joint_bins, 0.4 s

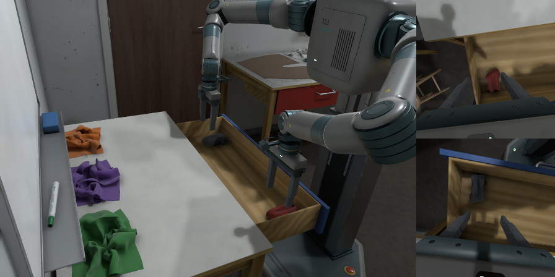R joints 78 72 -119 127 -120 61 -117, 377 -396 807, 1 1 -100, -1 100 1, 90. L joints 78 34 -121 130 56 -69 105, 375 147 809, 0 0 -100, 1 -100 0, 90. Torso joints 778. Base. Camera 966 777 1469, -40 -78 -49, -90 43 5

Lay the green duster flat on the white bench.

127 133 127 130 125 126 127 179 127 125 129 132 126 123 134 180 128 176 169 130
